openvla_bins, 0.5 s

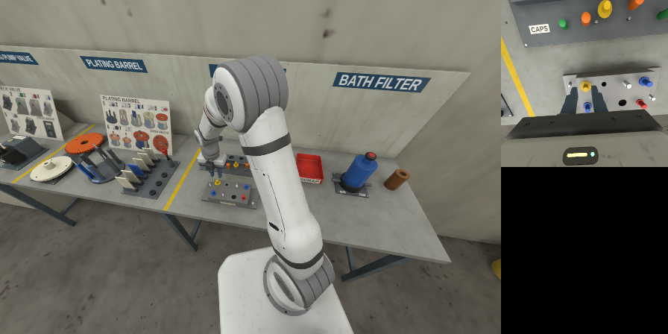R -158 34 767, 0 67 75, 98 14 -12, 26. Camera 694, 0 -67 -74

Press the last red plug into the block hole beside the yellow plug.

124 60 174 128 128 128 60
